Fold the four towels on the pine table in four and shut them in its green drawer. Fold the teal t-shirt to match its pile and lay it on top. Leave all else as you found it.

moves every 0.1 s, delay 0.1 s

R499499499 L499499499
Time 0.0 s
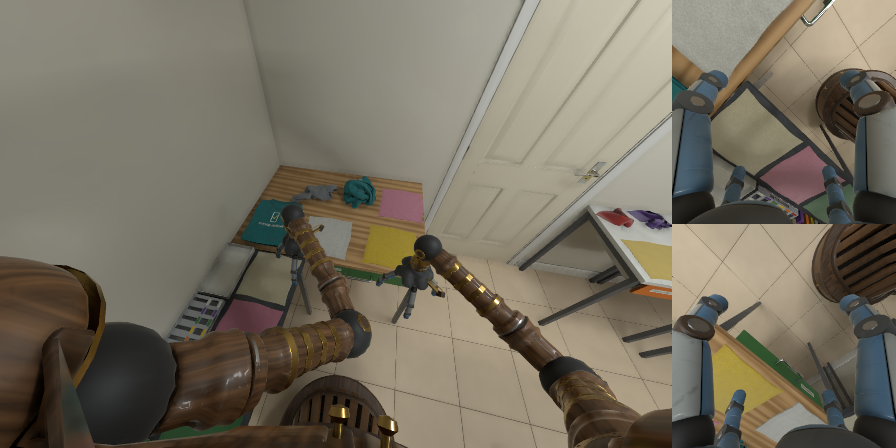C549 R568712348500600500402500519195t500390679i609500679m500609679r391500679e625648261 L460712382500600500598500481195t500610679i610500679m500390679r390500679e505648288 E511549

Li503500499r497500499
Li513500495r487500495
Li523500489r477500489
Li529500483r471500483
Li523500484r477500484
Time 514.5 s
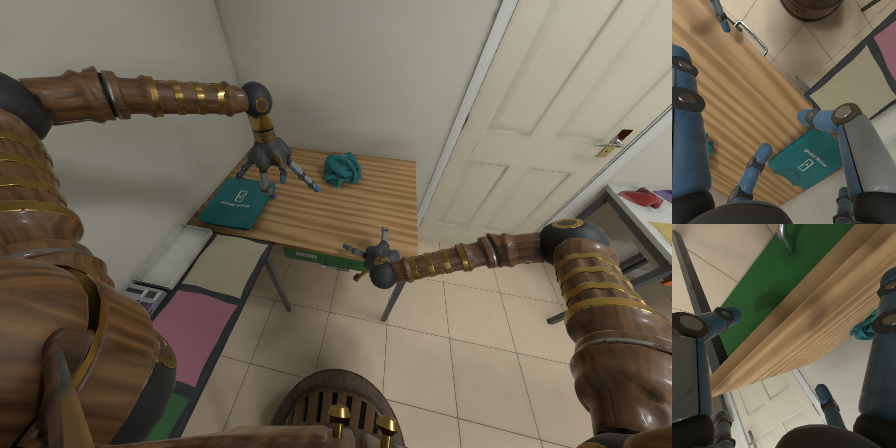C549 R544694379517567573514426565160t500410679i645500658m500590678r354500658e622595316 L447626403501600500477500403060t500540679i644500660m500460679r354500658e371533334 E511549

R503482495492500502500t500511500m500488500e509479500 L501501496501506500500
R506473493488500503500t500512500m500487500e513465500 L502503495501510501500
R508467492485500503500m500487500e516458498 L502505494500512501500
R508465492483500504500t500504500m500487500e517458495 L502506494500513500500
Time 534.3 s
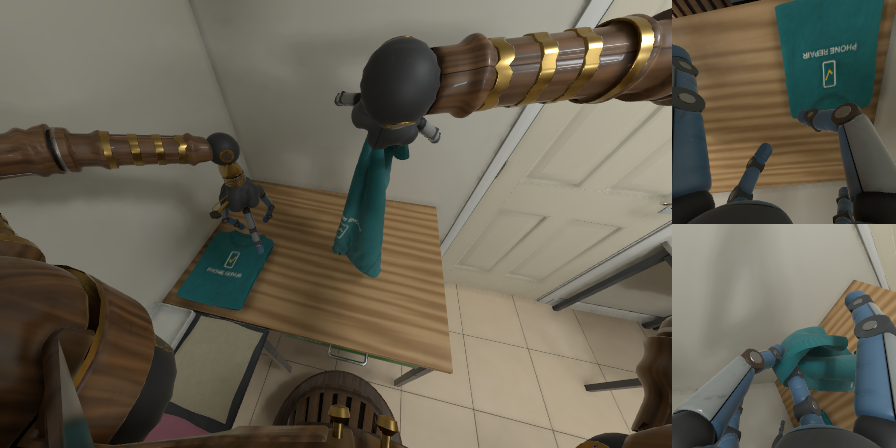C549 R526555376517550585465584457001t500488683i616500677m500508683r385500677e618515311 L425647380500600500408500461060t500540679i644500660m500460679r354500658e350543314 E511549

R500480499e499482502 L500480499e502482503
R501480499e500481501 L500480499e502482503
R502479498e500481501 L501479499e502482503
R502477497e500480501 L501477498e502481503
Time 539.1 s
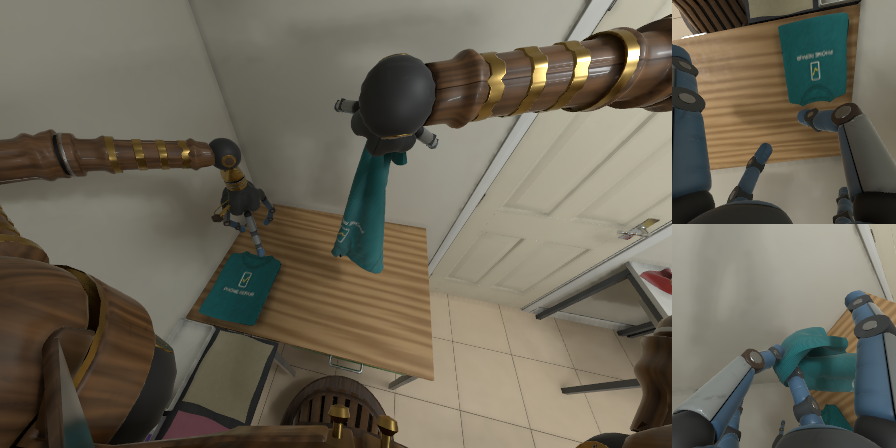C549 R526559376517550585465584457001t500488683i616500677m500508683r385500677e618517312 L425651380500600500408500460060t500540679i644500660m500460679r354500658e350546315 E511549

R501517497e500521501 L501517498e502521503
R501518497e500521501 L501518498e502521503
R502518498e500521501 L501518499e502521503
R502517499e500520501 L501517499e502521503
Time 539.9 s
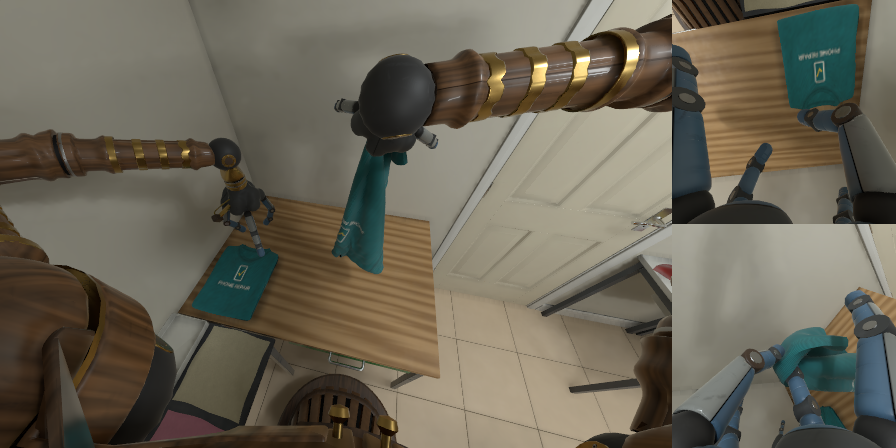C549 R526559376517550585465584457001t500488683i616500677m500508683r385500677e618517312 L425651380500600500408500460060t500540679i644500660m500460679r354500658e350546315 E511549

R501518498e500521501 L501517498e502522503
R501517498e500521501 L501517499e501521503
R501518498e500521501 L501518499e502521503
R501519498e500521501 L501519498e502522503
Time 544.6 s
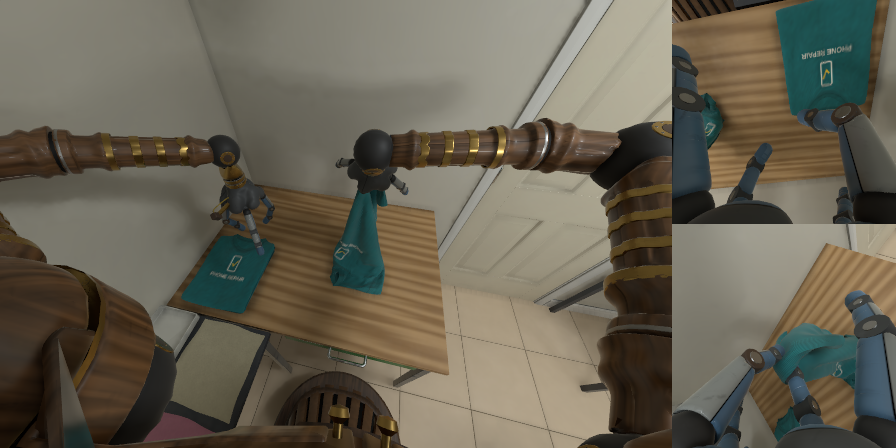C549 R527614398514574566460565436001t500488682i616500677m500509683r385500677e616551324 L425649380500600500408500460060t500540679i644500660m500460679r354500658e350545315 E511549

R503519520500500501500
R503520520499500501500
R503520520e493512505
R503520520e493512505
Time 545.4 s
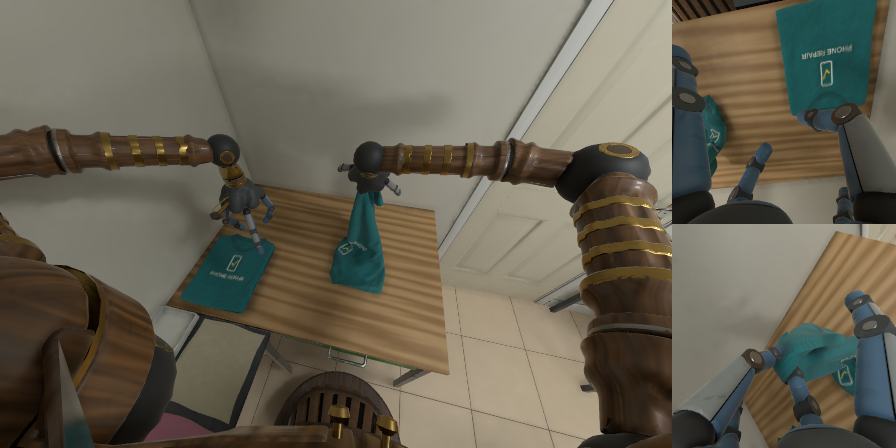C549 R528632418514575565460564434001t500488682i616500677m500509683r385500677e611562328 L425648380500600500408500460060t500540679i644500660m500460679r354500658e350545314 E511549

R503521520500500501500
R502520521
R502520520
R502520520
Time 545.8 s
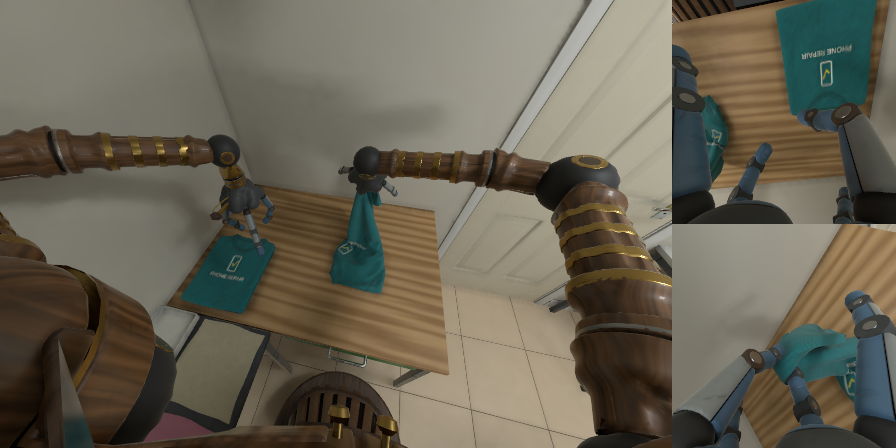C549 R529642428514576564460563434001t500488682i616500677m500509683r385500677e607569330 L425648380500600500408500460060t500540679i644500660m500460679r354500658e350545314 E511549

R502520520
R502520520500500500500
R502520520e483513506
R502520520500500501500e484512505
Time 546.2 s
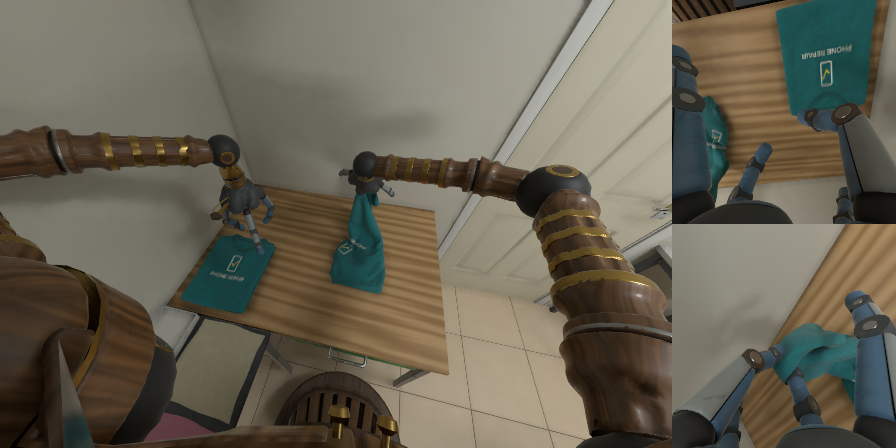C549 R530652437514576563460563433001t500488682i616500677m500509683r385500677e601574332 L425648380500600500408500460060t500540679i644500660m500460679r354500658e350545314 E511549

R503519519
R502515515
R502510511
R501505505
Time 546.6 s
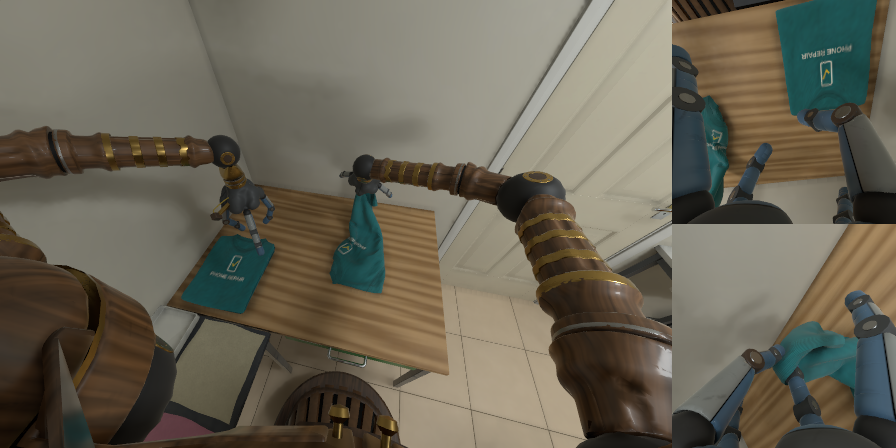C549 R531660445513577563460562433001t500488682i616500677m500509683r385500677e597579333 L425649380500600500408500460060t500540679i644500660m500460679r354500658e350545314 E511549

hold
hold
hold
hold
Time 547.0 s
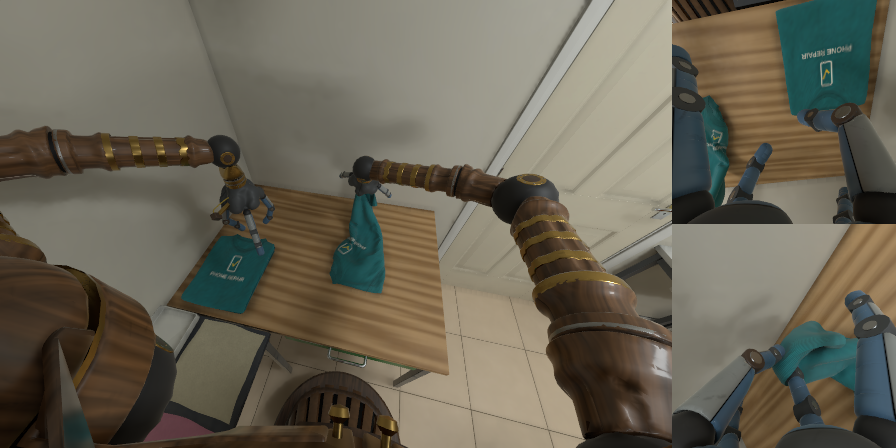C549 R531661446513576563460562433001t500488682i616500677m500509683r385500677e596580333 L425649380500600500408500460060t500540679i644500660m500460679r354500658e350545314 E511549

hold
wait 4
L506502495500503500500t500499500i502500498m500501500
L513506491500508500500t500496498i501500499m500506498r502500502
L521510488500513500500t500498500i502500498m500502500r499500500
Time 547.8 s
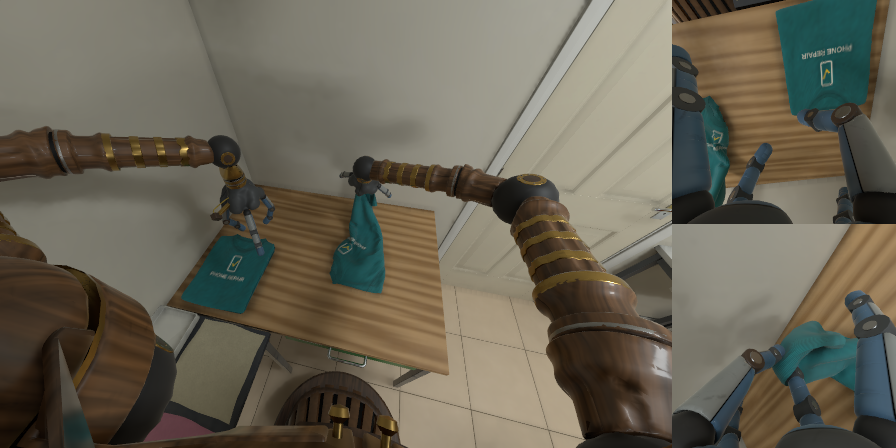C549 R531661446513576563460562433001t500488682i616500677m500509683r385500677e596580333 L427650379500600500407500464059t500539679i643500660m500461679r354500658e350546315 E511549

L526512485500516500500t500497499m500504499r501500501
L528513483500518500500t500495499i499500500m500506498r504500503e513508518
L528513483500518500500t500501501i505500496m500499501r500500499
L528513484501518500500t500502501i505500496m500497501r496500496
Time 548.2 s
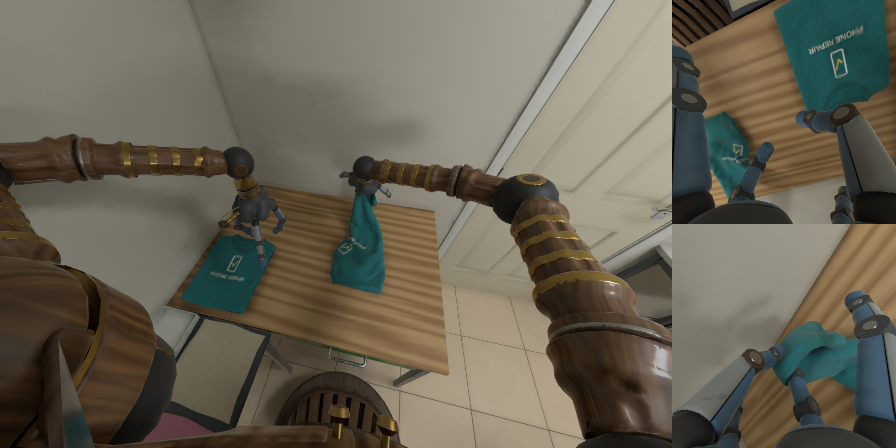C549 R531661446513576563460562433001t500488682i616500677m500509683r385500677e596579333 L437655372500600499401500488048t500534678i640500663m500467677r359500662e355549322 E511549

L528513483501518500500i503500497r494500495
L527514483500517500500i503500497
L527514483500517500500r495500496e516510519
L528514483500518500500r498500498e518510520
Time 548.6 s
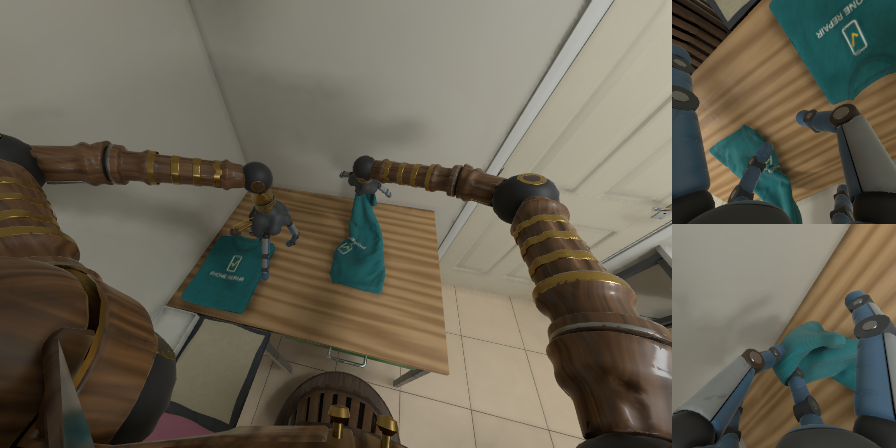C549 R531661446513576563460562433001t500488682i616500677m500509683r385500677e596579333 L449662366500600500401500515055t500537679i644500659m500463679r355500659e360554329 E511549

L528513483500518500500e519511520
L528513484500518500500r498500498e520512520
L528514485500518500500e521513520
L529514488500517500500e524513521
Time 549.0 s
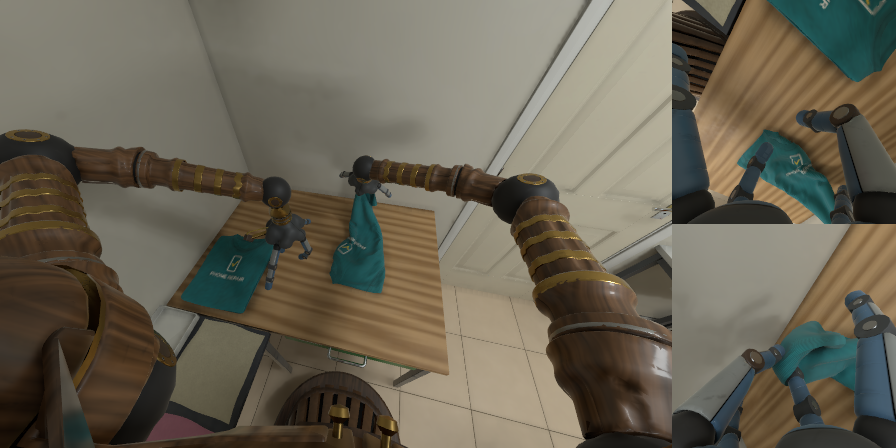C549 R531661446513576563460562433001t500488682i616500677m500509683r385500677e596579333 L461668359500600500409500542055t500537679i645500658m500462679r356500660e369559337 E511549

L530513490500517500500e526513521
L530513493500518500500e529512521
L531513496500518500500e529513521
L532513497500518499500e530511519
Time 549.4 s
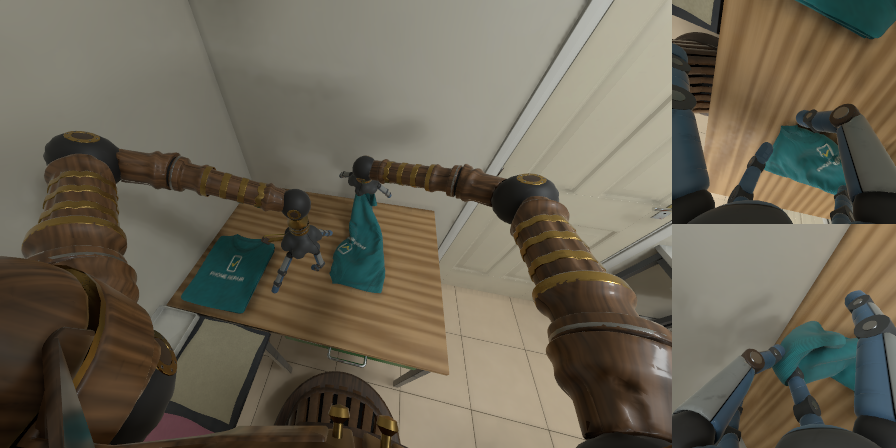C549 R531661446513576563460562433001t500488682i616500677m500509683r385500677e596579333 L474675356499600500424500565055t500537679i645500658m500462679r356500659e381563346 E511549

L532514497500518499500
L531514498501517500500
L532513498501517500500
L532513497500518500500
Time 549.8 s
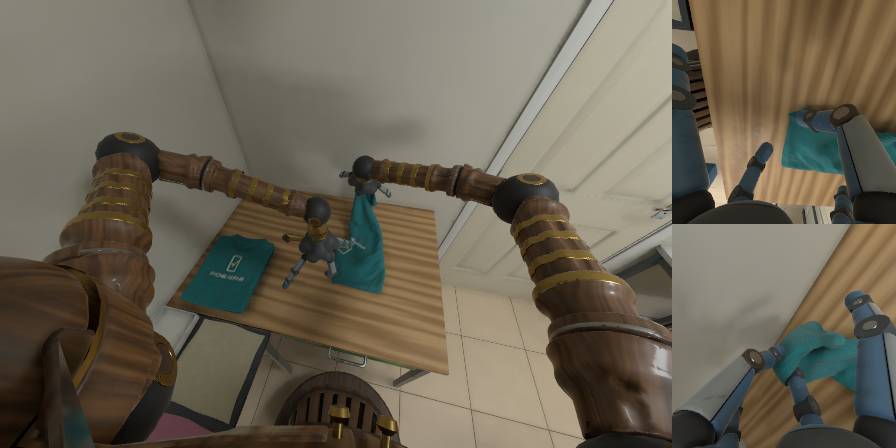C549 R530661446513576563460562433001t500488682i616500677m500509683r385500677e596579333 L488681355499600500444500583055t500537679i645500658m500462679r356500659e395568354 E511549

L531514497500518500500
L531514497500517499500e533511511
L532513498501517499500e534510510
L531513498501518499500e535509509
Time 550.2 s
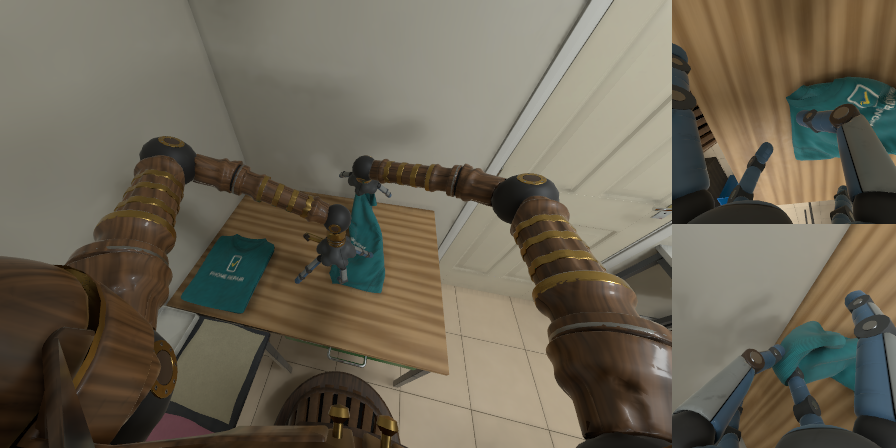C549 R530661446513576563460562433001t500488682i616500677m500509683r385500677e596579333 L501688354499600499469500595055t500537679i645500658m500462679r356500659e410573359 E511549

L530514498500517500500
L528515500500516500500
L525516501501515499500
L522518501501513499500
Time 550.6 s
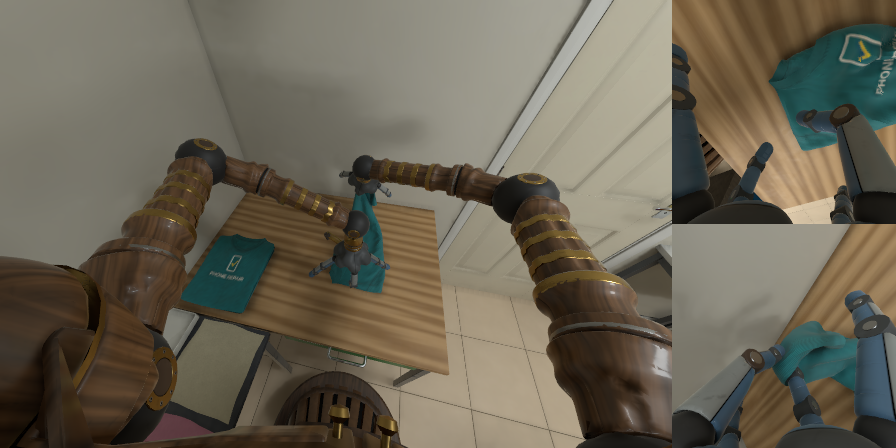C549 R530661446513576563459562433001t500488682i616500677m500509683r385500677e596579333 L514694354499600499495501600055t500537679i645500658m500462679r356500659e423577361 E511549

L520519502500512499500
L519519503501512500500
L518518503501512500500
L514515503501510499500e517510499
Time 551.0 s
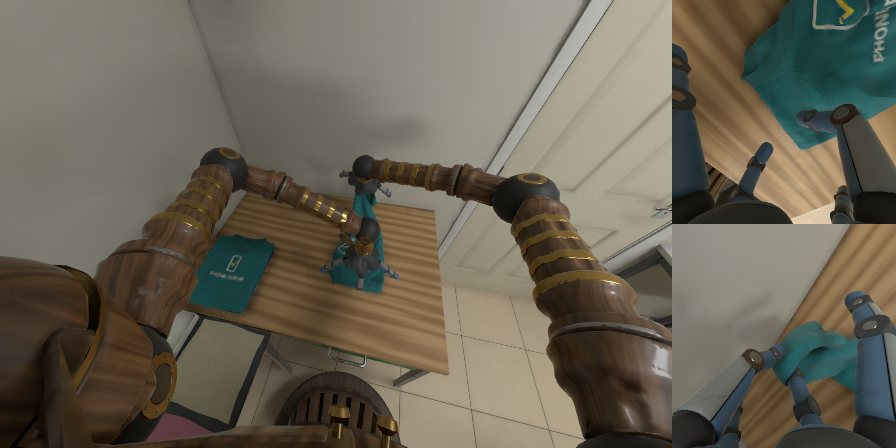C549 R530661446513576563459562433001t500488682i616500677m500509683r385500677e596579333 L523703356499600500515500599055t500537679i645500658m500462679r356500659e434583362 E511549

L510510502501507499500e512506499
L505505500e508503500
Le502502500
hold
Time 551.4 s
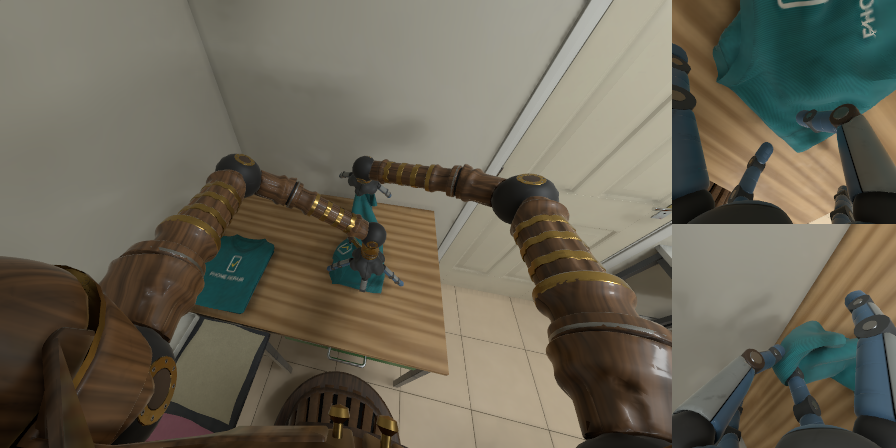C549 R530661446513576563459562433001t500488682i616500677m500509683r385500677e595579333 L526707357499600500523500597055t500537679i645500658m500462679r356500659e437584362 E511549

hold
hold
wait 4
L499499499
hold
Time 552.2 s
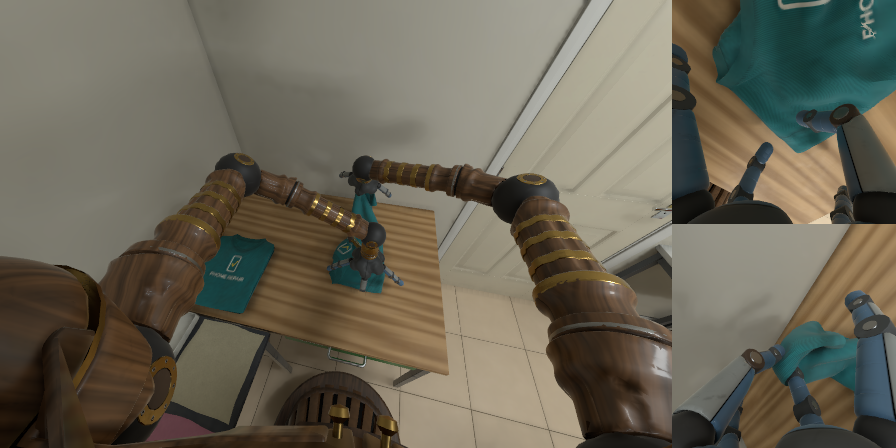C549 R530661446513576563459562433001t500488682i616500677m500509683r385500677e596579333 L526707357500600500523500597055t500537679i645500658m500462679r356500659e436584362 E511549

hold
hold
L500503499500501500500
L501507499
L501510498500502500500
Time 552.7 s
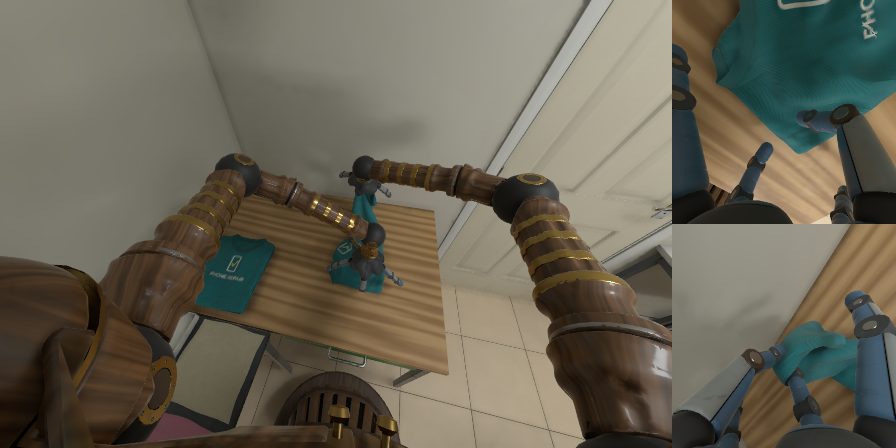C549 R530661446513576563459562433001t500488682i616500677m500509683r385500677e596579333 L526709357500600500524500597055t500537679i645500658m500462679r356500659e437585361 E511549

L501512498500502500500
L501514498500502500500
L501514497500502500500
L500511498500502500500
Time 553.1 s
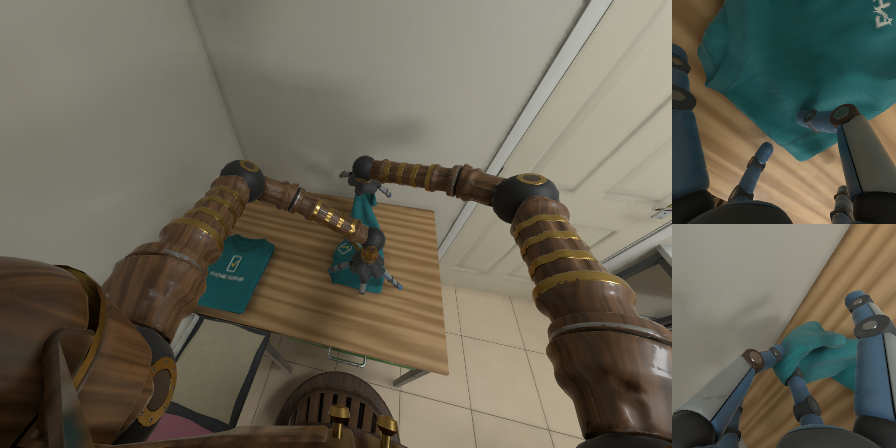C549 R530661446513576563459562433001t500488682i616500677m500509683r385500677e596579333 L527715356500600500527500596055t500537679i645500658m500462679r356500659e439590360 E511549

L500508498
hold
hold
hold
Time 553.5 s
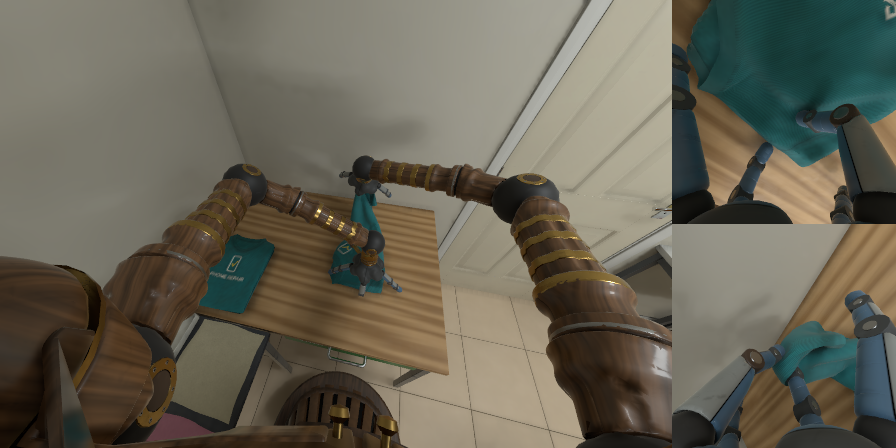C549 R530661446513576563459562433001t500488682i616500677m500509683r385500677e596579333 L527717356500600500528500596055t500537678i645500658m500462679r356500659e439591360 E511549

Lt500498500m500503500r498500498
Lt500496500m500505500
hold
Lt500496500m500505500
Lt500496500m500505500
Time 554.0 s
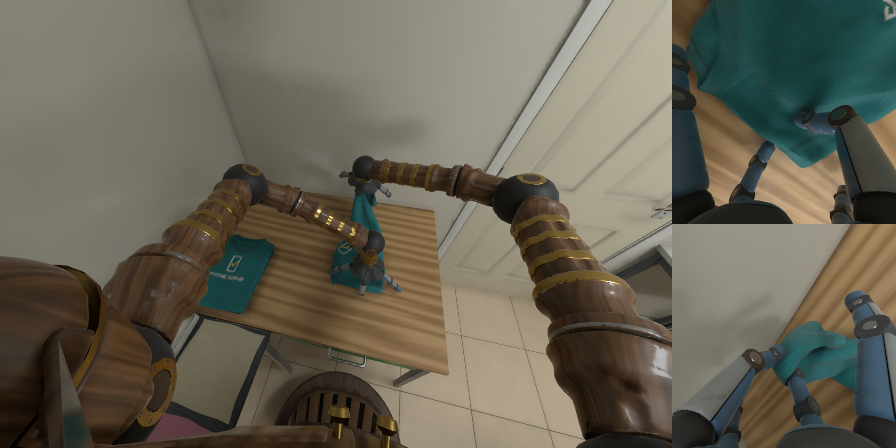C549 R530661446513576563459562433001t500488682i616500677m500509683r385500677e596579333 L527717356500600500528500596047t500533678i645500658m500467679r357500660e439591360 E511549

Lm500505500
Lt500496501m500505500
Lt500496501m500505500
Lt500496500m500505500
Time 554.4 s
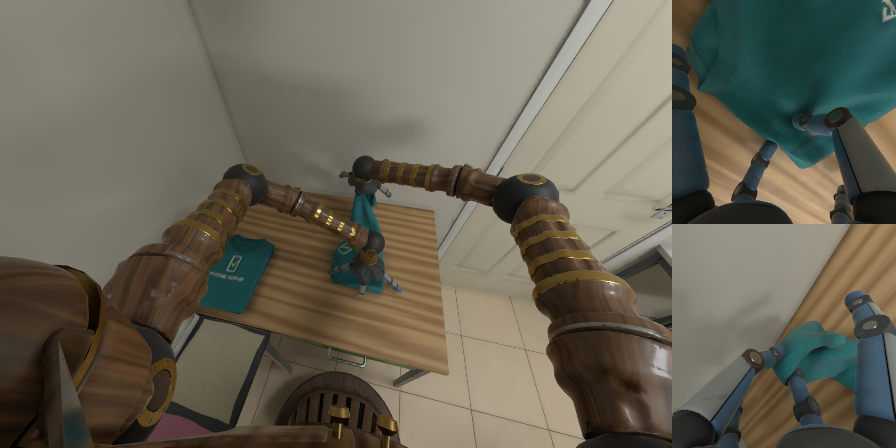C549 R530661446513576563459562433001t500488682i616500677m500509683r385500677e596579333 L527717356500600500528500596037t500529679i645500658m500473679r357500660e439591360 E511549

Lt500495500m500505500
Lt500495500m500506500
Lt500495500m500506500
Lt500495500m500506500
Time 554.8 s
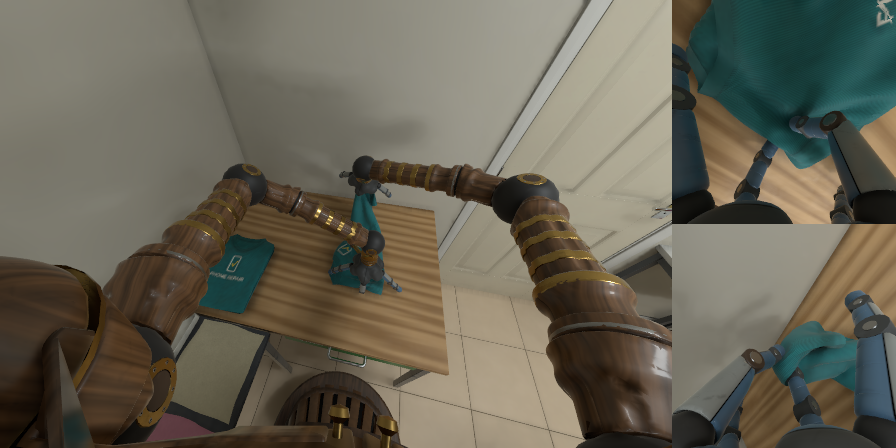C549 R530661446513576563459562433001t500488682i616500677m500509683r385500677e596579333 L527717356500600500528500596025t500523679i645500658m500479679r357500660e439591360 E511549

Lt500495500m500506500
Lt500495500m500506499
Lt500495500m500506499
Lt500495500m500506499
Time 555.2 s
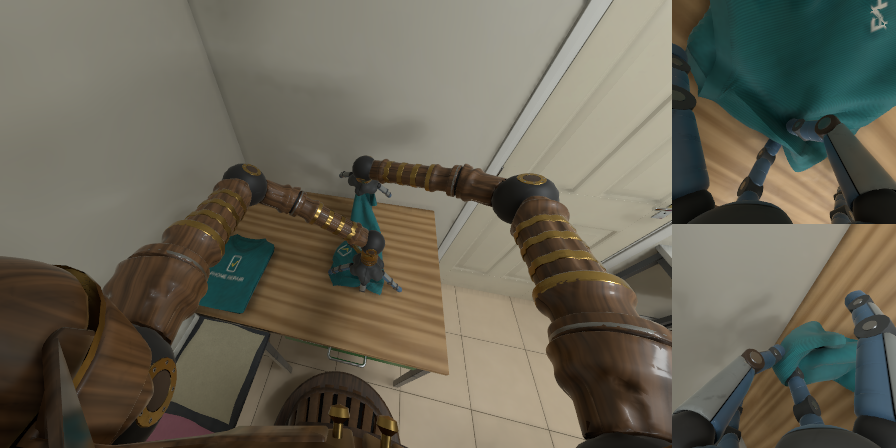C549 R530661446513576563459562433001t500488682i616500677m500509683r385500677e596579333 L527717356500600500528500596012t500517679i645500658m500485679r357500660e439591360 E511549

Lt500495500m500505500
Lt500495500m500505500
Lt500497500m500506500
Lt500501500m500508501
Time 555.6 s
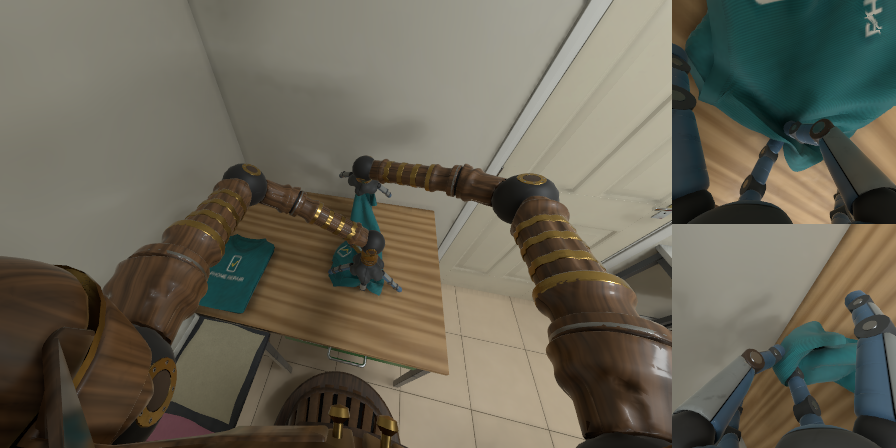C549 R530661446513576563459562433001t500488682i616500677m500509683r385500677e596579333 L527717356500600500528500596005t500513680i645500658m500489680r357500660e439591360 E511549

Lm500509500
Lt500495498m500511496
Lt500487494i495500504m500517487r501500500
Lt500480489i492500506m500525479r504500504
